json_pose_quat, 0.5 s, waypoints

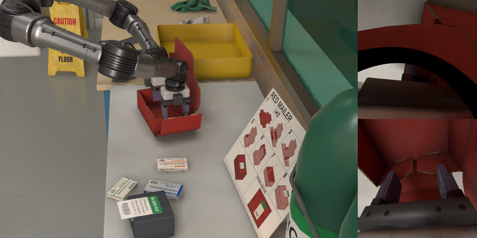R 546 -193 883, 1 0 -100, 98 19 1, 66. L 489 26 837, 0 0 -100, 24 -97 0, 9. Camera 413 -1868 1827, 8 86 -50, 100 -8 1
{"right": {"position": [0.546, -0.193, 0.883], "rotation": [0.002, 0.637, 0.771, 0.004], "gripper": 0.066}, "left": {"position": [0.489, 0.026, 0.837], "rotation": [0.000, 0.992, 0.123, 0.001], "gripper": 0.009}}

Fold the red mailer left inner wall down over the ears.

{"right": {"position": [0.542, -0.194, 0.874], "rotation": [-0.001, 0.637, 0.771, 0.001]}, "left": {"position": [0.485, 0.028, 0.811], "gripper": 0.024}}
